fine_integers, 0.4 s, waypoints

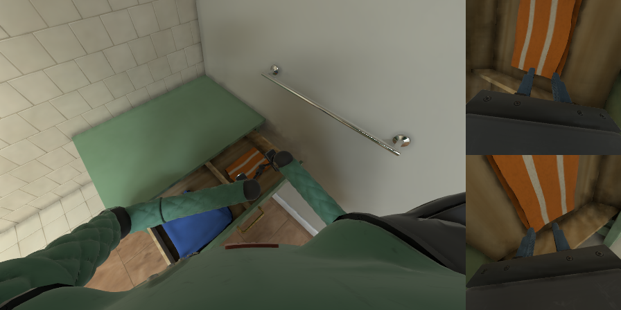R 615 -327 752, 55 2 -84, 75 43 50, 34. L 515 -155 757, 57 -3 -82, -75 -43 -50, 34. Base. Camera 128 -19 1606, 55 -12 -83, -21 -98 0
61460,-32741,75190,13964,22215,4374,3419,51537,-15476,75736,-23169,14797,-7491,3429,0,0,0

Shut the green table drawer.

58098,-32425,84478,13863,21739,5239,3419,48897,-12469,85847,-22943,14765,-7541,3429,17,4,-1
